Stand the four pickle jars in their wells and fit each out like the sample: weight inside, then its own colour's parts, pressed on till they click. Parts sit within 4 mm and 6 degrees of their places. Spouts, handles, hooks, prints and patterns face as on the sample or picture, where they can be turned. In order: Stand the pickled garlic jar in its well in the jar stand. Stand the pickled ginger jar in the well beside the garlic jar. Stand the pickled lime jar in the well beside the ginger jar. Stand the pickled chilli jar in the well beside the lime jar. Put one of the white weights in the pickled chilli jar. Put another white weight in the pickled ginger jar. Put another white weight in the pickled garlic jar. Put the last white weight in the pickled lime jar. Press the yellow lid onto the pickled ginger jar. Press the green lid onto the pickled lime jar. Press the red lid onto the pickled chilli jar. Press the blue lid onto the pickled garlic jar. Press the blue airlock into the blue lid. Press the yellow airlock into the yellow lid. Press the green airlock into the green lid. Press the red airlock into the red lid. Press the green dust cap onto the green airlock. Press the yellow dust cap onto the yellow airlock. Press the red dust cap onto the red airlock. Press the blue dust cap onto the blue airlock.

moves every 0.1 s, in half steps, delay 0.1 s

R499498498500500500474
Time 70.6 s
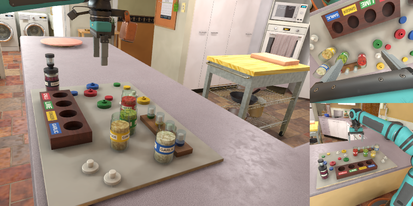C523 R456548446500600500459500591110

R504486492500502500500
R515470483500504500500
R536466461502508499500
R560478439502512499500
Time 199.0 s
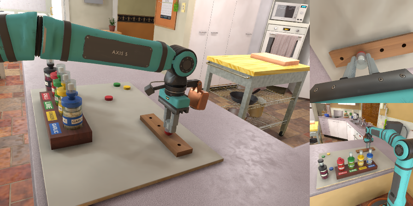C523 R521593417500600500452500588029

R433410529
R406424543
R389442550
R381456556
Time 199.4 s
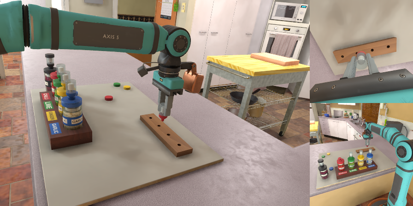C523 R512580421500600500452500588029

R376464556
R374468558
R374470558
R374468558
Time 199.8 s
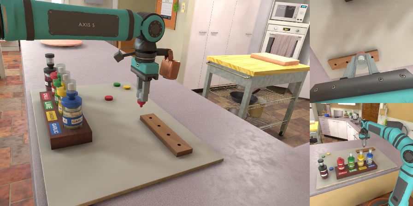C523 R493573430500600500452500588029

R374470558
R374470558
R374470558
R374470558
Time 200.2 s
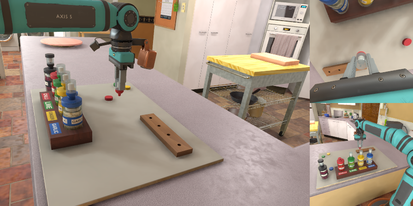C523 R473569440500600500452500588029

R376470556
R376470556
R376470559
R376470559
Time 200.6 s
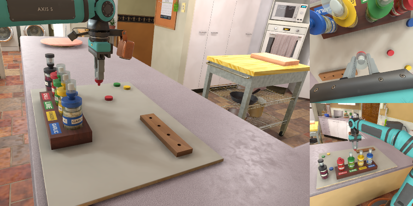C523 R453564449500600500452500588029

R374470558
R374468558
R374472558
R376476556
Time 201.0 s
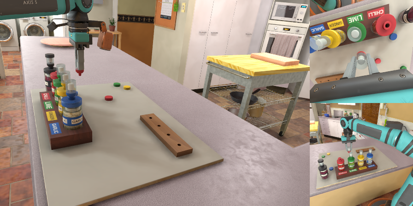C523 R433559459500600500452500588029

R389488550
R409502541
R439512528
R467512516
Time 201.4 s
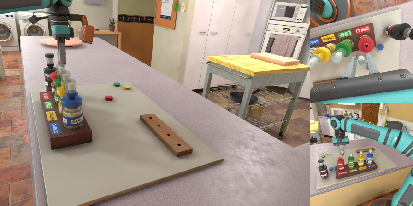C523 R414557468500600500452500588029

hold
hold
hold
R499504496
R499512496
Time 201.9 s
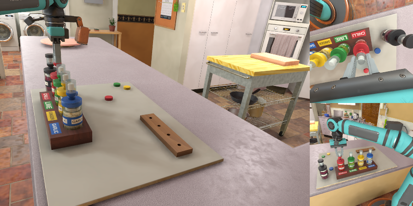C523 R410559470500600500452500588029

R499520496
R499524498
R499530498
R499534498
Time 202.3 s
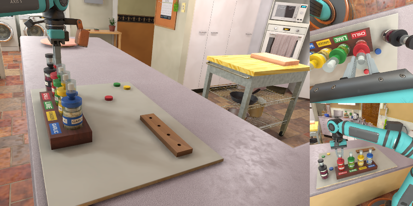C523 R410562470500600500452500588029

R499532496
R498530497
R499532498
R499528498
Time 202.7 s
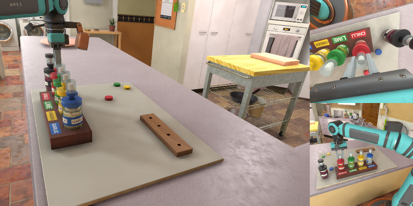C523 R410564470500600501452499588029

R499510498
R499492498
R499488498
hold
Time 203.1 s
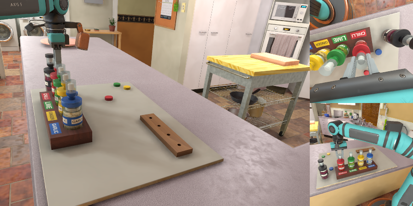C523 R410564470500600500452500588029

hold
hold
hold
hold
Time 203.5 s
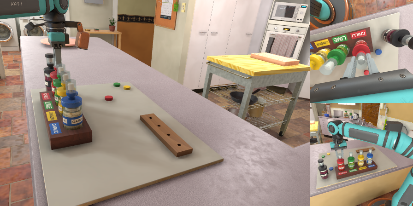C523 R410563470500600500452500588029

R498498497
R498502497500500500514
R498504497
hold
hold
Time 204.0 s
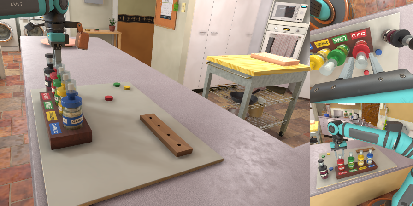C523 R410564470500600500452500588043

R501494497
R501470497
R502442499
R505422507
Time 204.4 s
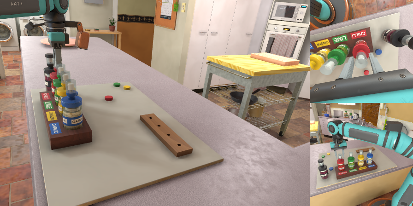C523 R410562470500600500452500588043

R513420518
R530448543
R545482566500500500515
R560520587
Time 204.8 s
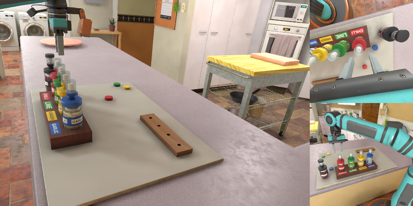C523 R413551474500600500452500588045

R567544597
R568556599
R570560598
R568562599
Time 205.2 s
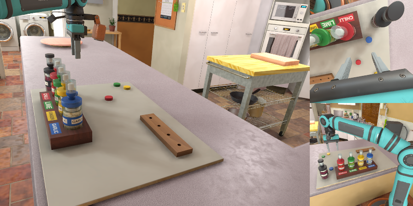C523 R424558490499600500452500588058

R568562599
R568564599
R570562598
R570562598
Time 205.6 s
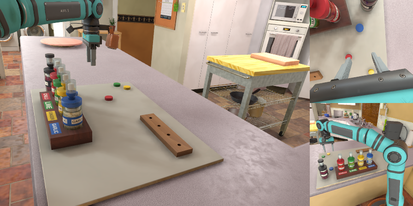C523 R435569506499600500452500588058

R568564599
R568564599
R568564599
R566566595
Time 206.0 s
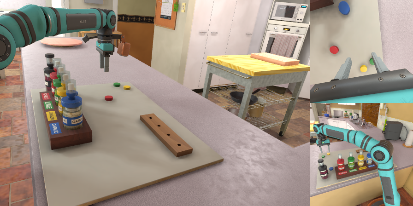C523 R447579523499600500452500588058

R563568590
R550568572
R538560552
R521540527
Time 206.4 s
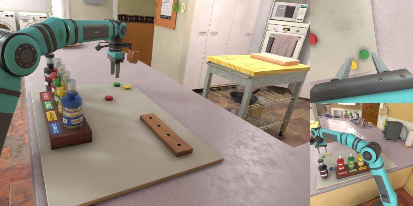C523 R457591538499600499452500588058

R510518510
hold
hold
R499524498
R499546496
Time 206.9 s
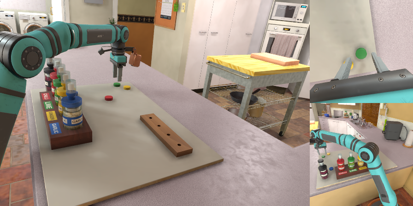C523 R459595540500600500452500588058

R499552496
R499534496
R498514497
hold
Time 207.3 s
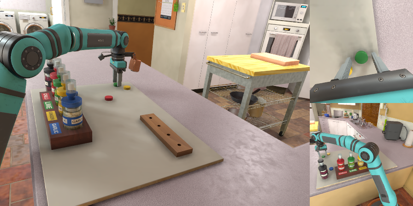C523 R459602540500600500452500588058

hold
R501498497502500499460
R501496497502500499460
R501496497500500500460
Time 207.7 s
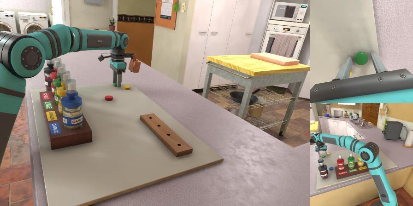C523 R459603540500600500452500588043

R499496498500500500490
R498492497500500500490
R496468491500500500490
R492440481
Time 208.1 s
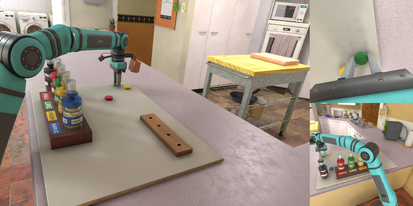C523 R459603540500600500452500588036

R479414456
R468404430
R456408401
R450416389
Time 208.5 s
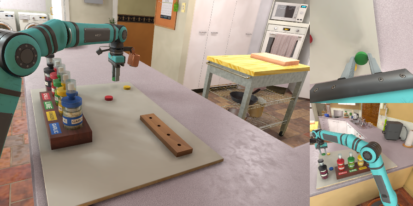C523 R456592535500600500452500588036

R448426383502500496500
R447430381503500493500
R447432378505500489500
R447432378505500489500
